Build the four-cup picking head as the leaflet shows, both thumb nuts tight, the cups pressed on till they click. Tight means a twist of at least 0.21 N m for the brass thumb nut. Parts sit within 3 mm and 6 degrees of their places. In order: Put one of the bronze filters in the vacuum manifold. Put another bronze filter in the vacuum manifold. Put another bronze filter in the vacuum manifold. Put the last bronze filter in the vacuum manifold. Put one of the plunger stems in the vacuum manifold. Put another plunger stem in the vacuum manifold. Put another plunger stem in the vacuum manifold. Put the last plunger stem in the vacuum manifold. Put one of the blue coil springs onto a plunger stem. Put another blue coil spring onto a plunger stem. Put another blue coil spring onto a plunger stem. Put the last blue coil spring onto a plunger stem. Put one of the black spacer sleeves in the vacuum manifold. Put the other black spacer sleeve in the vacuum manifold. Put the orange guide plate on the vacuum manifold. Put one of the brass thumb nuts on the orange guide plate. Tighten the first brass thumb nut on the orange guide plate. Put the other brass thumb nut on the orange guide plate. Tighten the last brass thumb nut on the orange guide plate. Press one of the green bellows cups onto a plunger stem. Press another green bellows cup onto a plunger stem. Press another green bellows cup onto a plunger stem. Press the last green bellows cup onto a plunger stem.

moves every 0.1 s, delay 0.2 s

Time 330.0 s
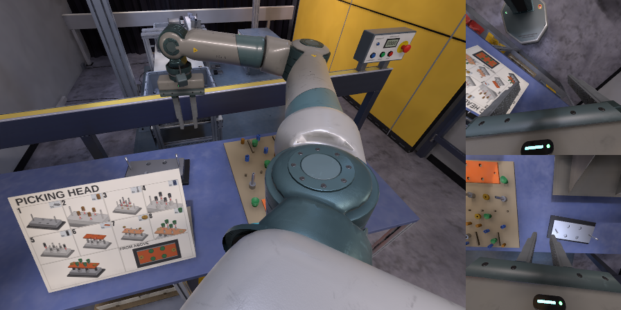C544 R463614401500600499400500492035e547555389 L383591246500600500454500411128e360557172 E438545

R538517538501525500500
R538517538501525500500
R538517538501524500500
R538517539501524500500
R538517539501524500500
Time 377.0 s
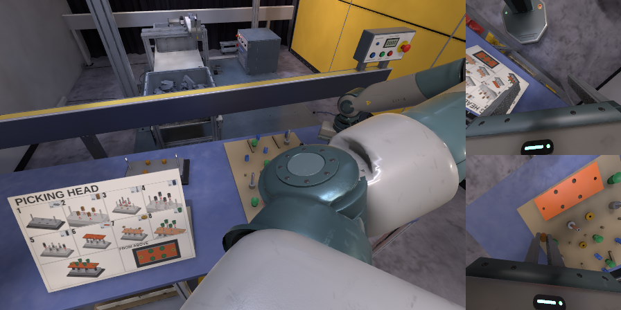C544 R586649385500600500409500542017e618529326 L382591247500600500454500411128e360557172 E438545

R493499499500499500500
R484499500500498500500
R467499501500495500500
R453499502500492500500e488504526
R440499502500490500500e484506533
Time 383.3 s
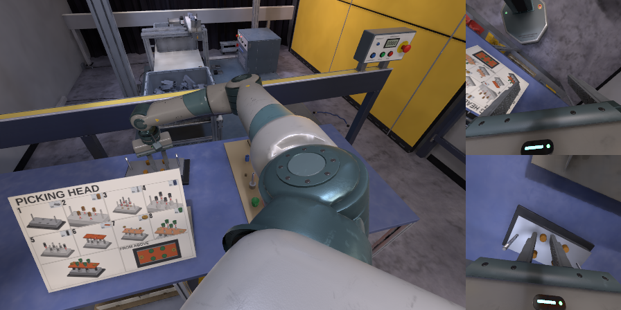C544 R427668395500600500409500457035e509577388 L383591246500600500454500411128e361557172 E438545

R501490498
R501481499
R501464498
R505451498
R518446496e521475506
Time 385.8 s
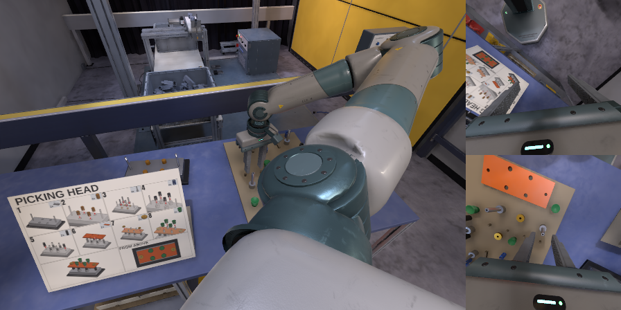C544 R518650383500600500409500457044e592543366 L382590247500600500454500411128e360557172 E438545

hold
hold
hold
R500499499
hold
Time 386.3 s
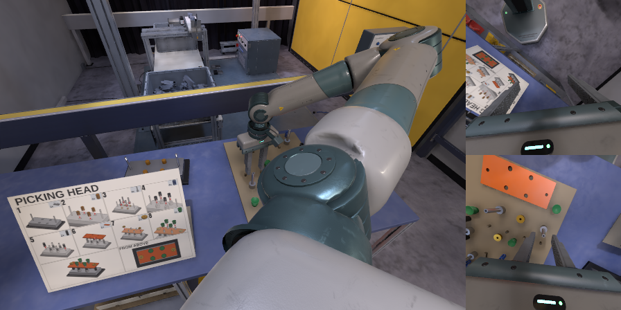C544 R519652383500600500410500457044e592543366 L382590247500600500454500411128e360557172 E438545

hold
hold
R500506499
R500515499
R500532500
R500545500
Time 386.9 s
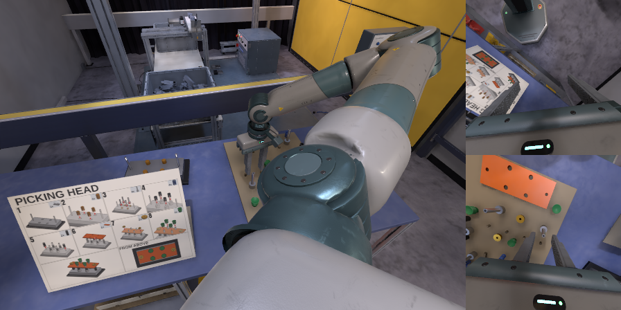C544 R519653383500600500410500457044e591543366 L382590247500600500454500411128e360557172 E438545

R500551500
R500548499
R500536499
R501523499
R501511499
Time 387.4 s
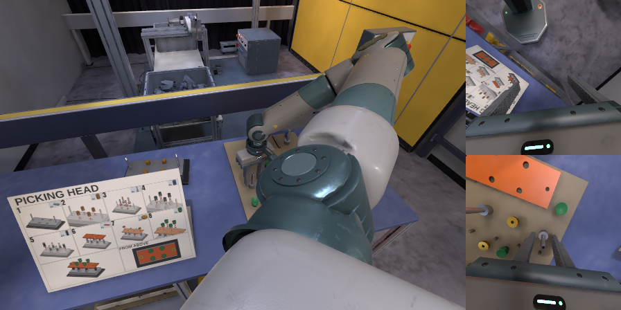C544 R519672383500600500409500458044e583548373 L382591247500600500454500411128e360557172 E438545

hold
hold
hold
R500499498500500500460
R500499498500500500460
R501499498500500500470
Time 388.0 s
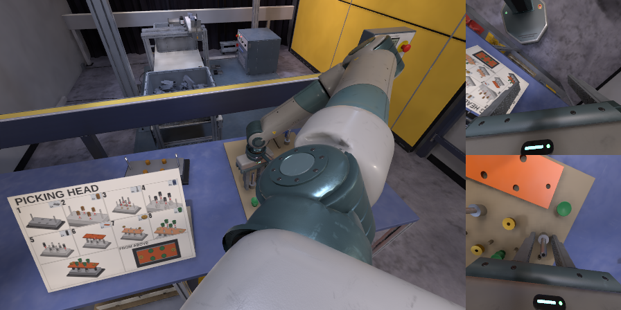C544 R519676384500600500409500458044e580550375 L382590246500600500454500411128e360557172 E438545

R501499499
R501497499
R501491499
R500481499e510497494
R500464499
R498450499
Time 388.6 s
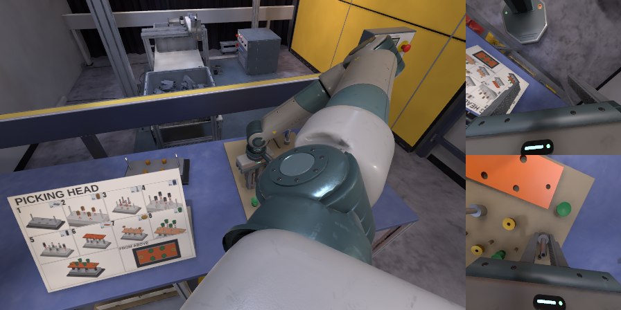C544 R519676383500600500409500458027e580550375 L382590246500600500454500411128e360557172 E438545

R491443500
R483445502
R478459504
R479475504
R486488503
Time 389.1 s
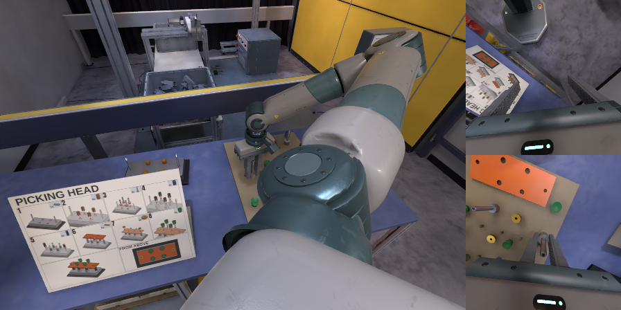C544 R516657384500600501409500458027e588546369 L382591246500600500454500411128e360557172 E438545

R493495501
R498497499
hold
hold
hold
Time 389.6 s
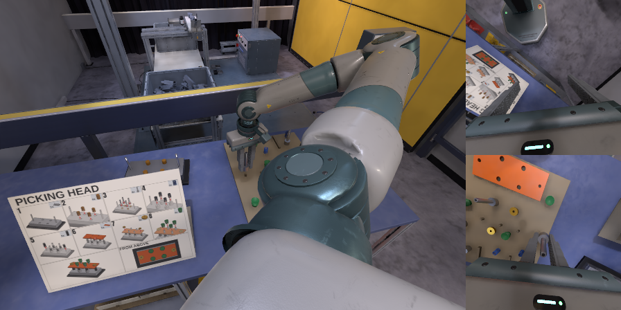C544 R511651385500600500409500458027e586546370 L382591246500600500454500411128e360557172 E438545

R495495500
R489491502
R473488505
R458489508
R444492511
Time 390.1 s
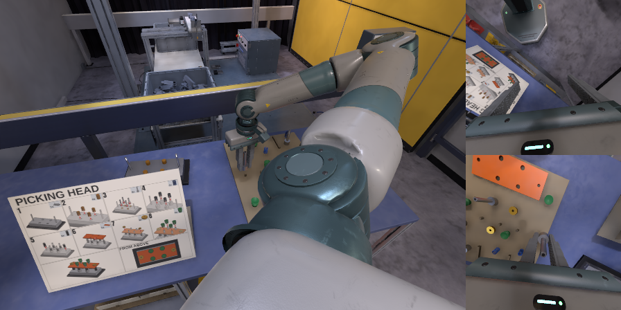C544 R509650386500600500409500458027e585547371 L382591246500600500454500411128e360557172 E438545

R438496512
R436497513
R435497513
R435497513
R435497512e438517519
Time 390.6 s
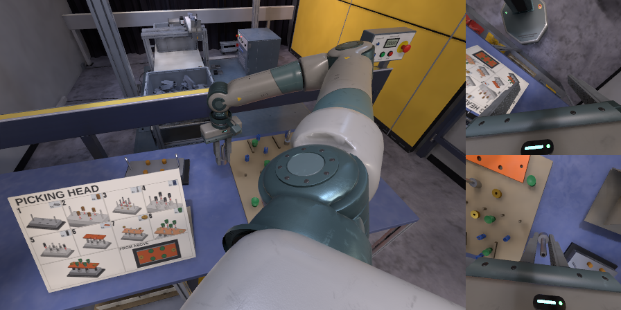C544 R487647390501600500409500458027e568554381 L382591246500600500454500411128e360557172 E438545

R434497512e436514516
R434497513e434511513
R435497513
R435497513
R435497513
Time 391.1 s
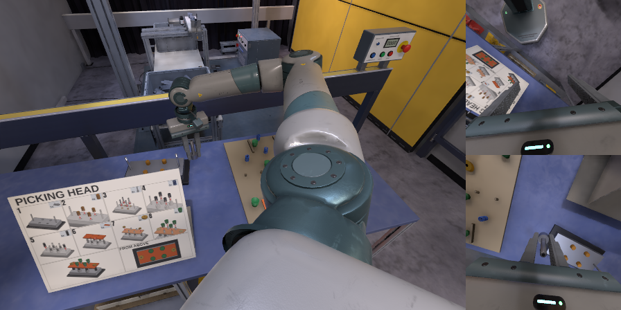C544 R459646396501600499409500458027e542562389 L383591246500600500454500411128e360557172 E438545

R435498513
R435498513
R435500513
R438508512
R444518511
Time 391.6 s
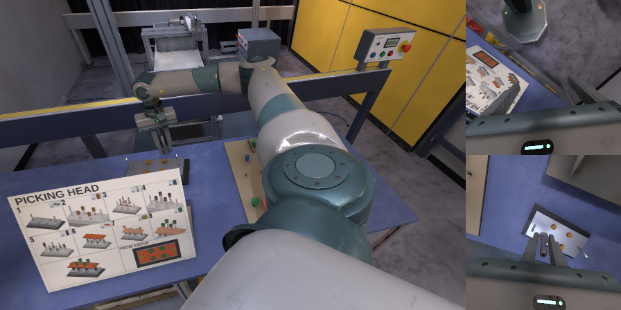C544 R431646403501600499409500458027e515566390 L383590246500600500454500411128e361556172 E438545

R459531508
R476538505
R490534502
R498525500
R501513500
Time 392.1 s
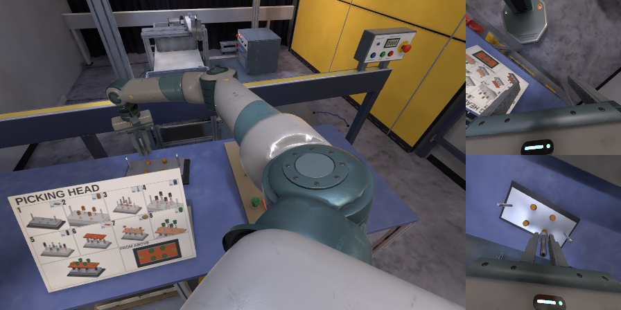C544 R410655407501600499409501458027e491572385 L383590246500600500454500411128e361556172 E438545

hold
hold
hold
hold
hold
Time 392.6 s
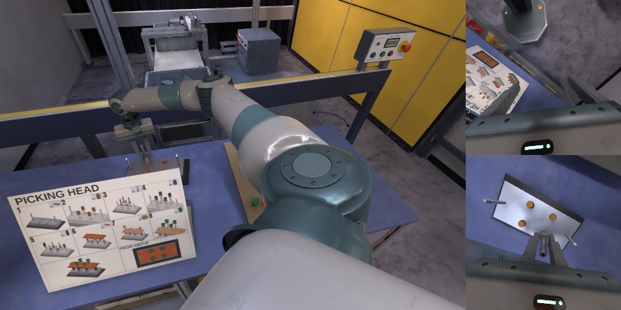C544 R409662408500600500409500458027e489575383 L383590246500600500454500411128e361556172 E438545

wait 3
R501501498
R501504498
R501506498
R501507499
R501508499
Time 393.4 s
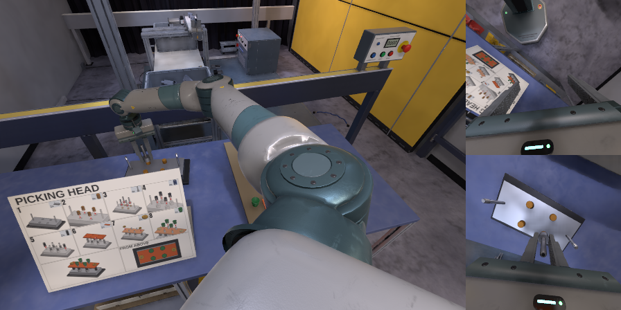C544 R409663407500600500409500458027e489575383 L383590246500600500454500411128e361556172 E438545

R501509499
R501508498
R501506498
hold
hold
